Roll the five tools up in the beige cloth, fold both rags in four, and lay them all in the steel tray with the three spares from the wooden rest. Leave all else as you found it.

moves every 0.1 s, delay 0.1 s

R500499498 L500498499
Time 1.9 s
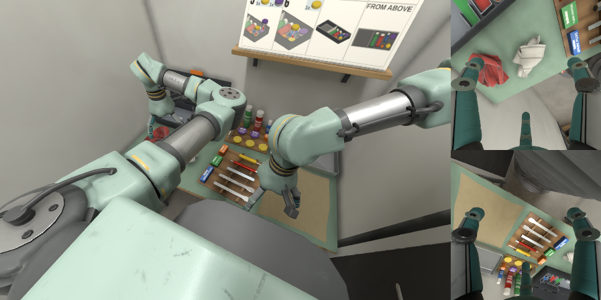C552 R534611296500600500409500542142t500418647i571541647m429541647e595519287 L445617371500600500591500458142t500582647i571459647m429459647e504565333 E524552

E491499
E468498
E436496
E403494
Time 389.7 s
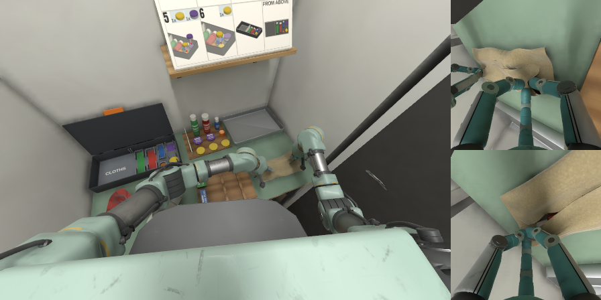C555 R596676360520595523424500566000t500496647i507503649m492506649e586627276 L549674341550582528438556445015t500518645i512493644m488493643e456613296 E495555

hold
hold
Lt500501500
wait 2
L500500499
L501502499
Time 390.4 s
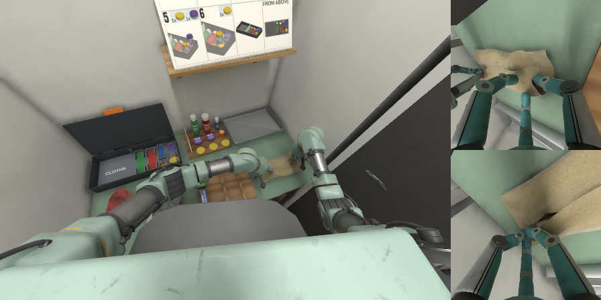C555 R596676360520595523424500566000t500496647i507503649m492506649e586627276 L549674341550582528438556445032t500524647i521488647m479488647e456613296 E495555

L504502499
L506501499
L508499498
L507499497t500496500i496502500m504502500
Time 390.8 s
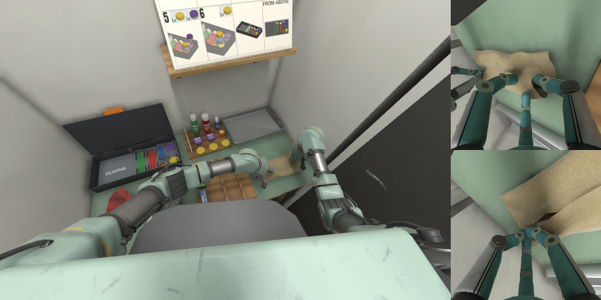C555 R596676360520595523424500566000t500496647i507503649m492506649e586627276 L551675341550582527438556445032t500524647i521488647m479488647e458613295 E495555

L506498496t500495500i495503500m504503500
L503498496t500495500m504503500
L501498496t500495500i495503500m505503500
L499497495t500495500i495503500m505503500
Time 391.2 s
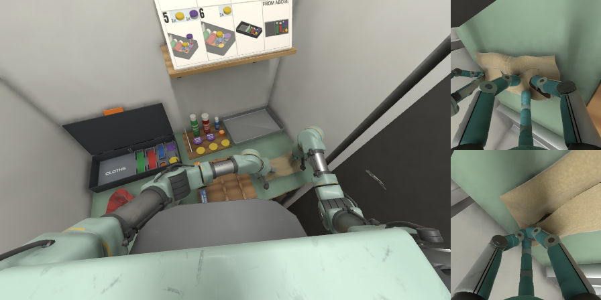C555 R596676360520595523424500566000t500496647i507503649m492506649e586627276 L553675340550582527438556445021t500519647i516491647m484491647e460613295 E495555

L498497495t500495500i495503500m505503500
L497497496t500495500i495503500m505503500
L496498496t500495500i495503500m505503500
L496498496t500495500i495503500m505503500
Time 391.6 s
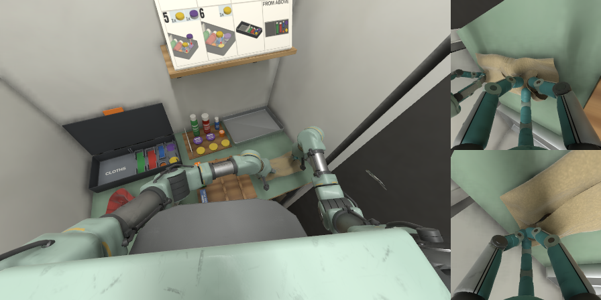C555 R596676360520595523424500566000t500496647i507503649m492506649e586627276 L552675339550582528438556445010t500513647i511494647m489494647e460614295 E495555

L496497496t500495500i494503500m505503500
L496497496t500495500i494503500m505503500e497498503
L496498496t500495500i494503499m506503499
L496498496t500493499i493504498m507504498
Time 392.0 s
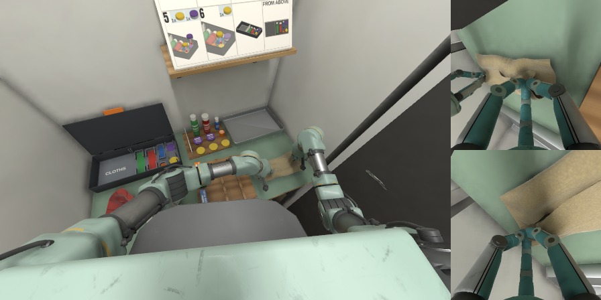C555 R596676360520595523424500566000t500496647i507503649m492506649e586627276 L551675338550582528438556445001t500509648i506496648m492496648e458614295 E495555

Lt500492499m508504498
L497498498t500489494i486509491m514508492
Lt500480488i475515482m524514482
Lt500474482i467520472m532519472
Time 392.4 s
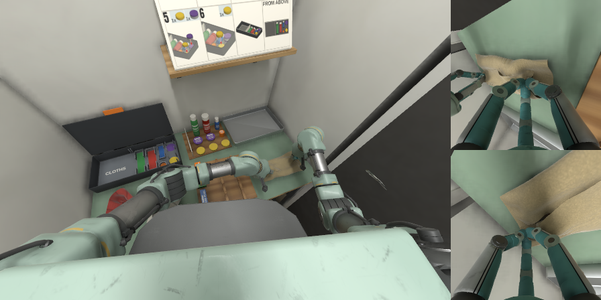C555 R596676360520595523424500566000t500496647i507503649m492506649e586627276 L551675338550582528438556445000t500508649i506495649m493495649e457614295 E495555

Li468520473m532519473
Lm532519474
hold
Lt500474484
Li470518474
R499496498 L498496498
R499492496 L495493497
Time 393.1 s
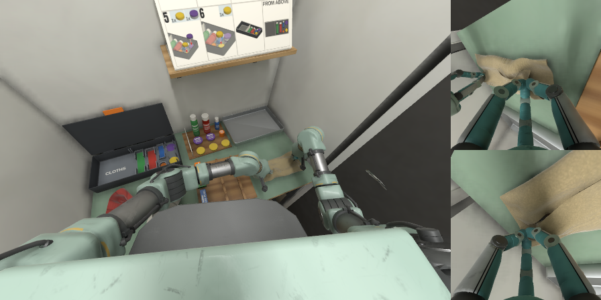C555 R596676360520595523424500566000t500496647i507503649m492506649e586627276 L551675338550582528438556445000t500507648i504497648m494495649e457614295 E495555

R499489494 L493489496
R499486493 L492488495
R500487492 L492488494
R501488491 L493490494
